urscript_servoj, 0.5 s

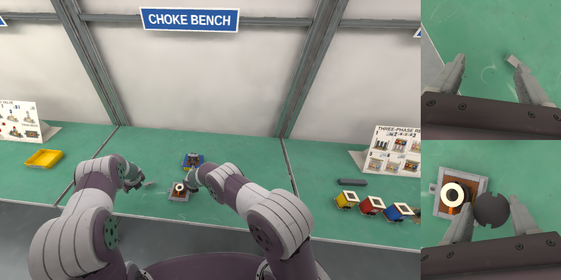R joints -32 35 66 44 146 -14 51, 514 54 88, 40 9 -91, 21 -98 0, 56. L joints 14 24 66 58 127 -16 81, 516 351 125, 31 30 -90, 70 -71 1, 77. Torso joints 764. Base. Camera 25 -4 885, 72 -5 -69, -7 -100 0
servoj([-0.5511, 0.6076, 1.1490, 0.7729, 2.5450, -0.2445, 0.8948]) # right
rq_move(104) # right
servoj([0.2417, 0.4160, 1.1470, 1.0195, 2.2132, -0.2719, 1.4052]) # left
rq_move(45) # left
set_torso([0.764])
set_base([0.000, 0.000, 0.0000])

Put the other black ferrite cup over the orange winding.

servoj([-0.6723, 0.9191, 0.8844, 0.5854, 2.6228, -0.4115, 0.9494]) # right
rq_move(125) # right
servoj([0.2409, 0.4151, 1.1479, 1.0201, 2.2131, -0.2720, 1.4059]) # left
set_base([0.000, 0.000, 0.0001])
